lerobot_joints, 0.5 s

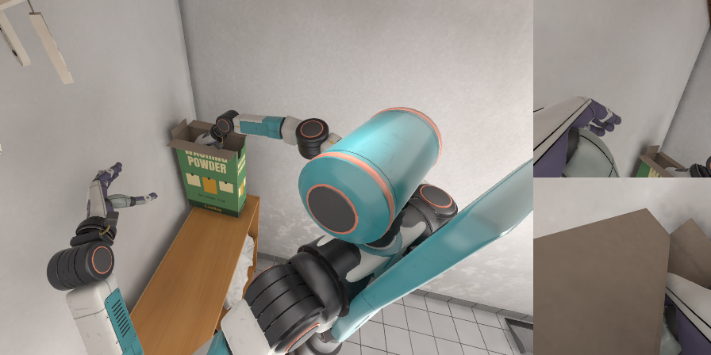R joints 93 -2 -111 34 -65 42 164, 723 69 294, 8 -5 -100, 70 71 2, 49, tips 16 12 123, 24 76 123, 7 75 123, -8 29 65, -17 30 57. L joints 0 43 38 127 81 -55 47, 448 340 511, 52 -80 -30, -84 -41 -36, 93, tips 15 10 122, 21 -103 119, 4 -105 123, -13 -106 119, -28 -101 98. Torso joints 528. Camera -75 317 935, 60 -43 -67, -53 -84 5
{"right_j1.pos": 93.5, "right_j2.pos": -1.7, "right_j3.pos": -111.4, "right_j4.pos": 34.0, "right_j5.pos": -65.5, "right_j6.pos": 42.2, "right_j7.pos": 163.8, "right_grip.pos": 52, "right_thumb_x.pos": 16.2, "right_thumb_y.pos": 11.7, "right_thumb_z.pos": 122.6, "right_index_x.pos": 23.9, "right_index_y.pos": 76.1, "right_index_z.pos": 123.0, "right_middle_x.pos": 6.6, "right_middle_y.pos": 74.7, "right_middle_z.pos": 122.6, "right_ring_x.pos": -7.8, "right_ring_y.pos": 28.9, "right_ring_z.pos": 64.8, "right_little_x.pos": -17.2, "right_little_y.pos": 30.5, "right_little_z.pos": 56.8, "left_j1.pos": 0.4, "left_j2.pos": 42.8, "left_j3.pos": 38.5, "left_j4.pos": 126.7, "left_j5.pos": 81.5, "left_j6.pos": -54.6, "left_j7.pos": 47.1, "left_grip.pos": 100, "left_thumb_x.pos": 15.0, "left_thumb_y.pos": 9.7, "left_thumb_z.pos": 122.0, "left_index_x.pos": 21.3, "left_index_y.pos": -103.4, "left_index_z.pos": 119.1, "left_middle_x.pos": 4.0, "left_middle_y.pos": -104.9, "left_middle_z.pos": 122.9, "left_ring_x.pos": -12.6, "left_ring_y.pos": -105.6, "left_ring_z.pos": 119.4, "left_little_x.pos": -28.4, "left_little_y.pos": -101.5, "left_little_z.pos": 98.4, "t1.pos": 528.5}

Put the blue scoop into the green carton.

{"right_j1.pos": 99.1, "right_j2.pos": 0.3, "right_j3.pos": -110.6, "right_j4.pos": 38.0, "right_j5.pos": -65.0, "right_j6.pos": 44.9, "right_j7.pos": 166.2, "right_grip.pos": 86, "right_thumb_x.pos": 15.2, "right_thumb_y.pos": -2.6, "right_thumb_z.pos": 121.7, "right_index_x.pos": 23.9, "right_index_y.pos": 94.7, "right_index_z.pos": 121.6, "right_middle_x.pos": 6.6, "right_middle_y.pos": 95.2, "right_middle_z.pos": 122.7, "right_ring_x.pos": -8.7, "right_ring_y.pos": 30.8, "right_ring_z.pos": 75.2, "right_little_x.pos": -17.5, "right_little_y.pos": 31.6, "right_little_z.pos": 66.5, "left_j1.pos": 0.4, "left_j2.pos": 42.8, "left_j3.pos": 38.5, "left_j4.pos": 126.8, "left_j5.pos": 81.4, "left_j6.pos": -54.6, "left_j7.pos": 47.2, "left_grip.pos": 100, "left_thumb_x.pos": 15.0, "left_thumb_y.pos": 9.7, "left_thumb_z.pos": 122.0, "left_index_x.pos": 21.3, "left_index_y.pos": -103.4, "left_index_z.pos": 119.1, "left_middle_x.pos": 4.0, "left_middle_y.pos": -104.9, "left_middle_z.pos": 122.9, "left_ring_x.pos": -12.6, "left_ring_y.pos": -105.6, "left_ring_z.pos": 119.4, "left_little_x.pos": -28.4, "left_little_y.pos": -101.5, "left_little_z.pos": 98.4, "t1.pos": 528.5}
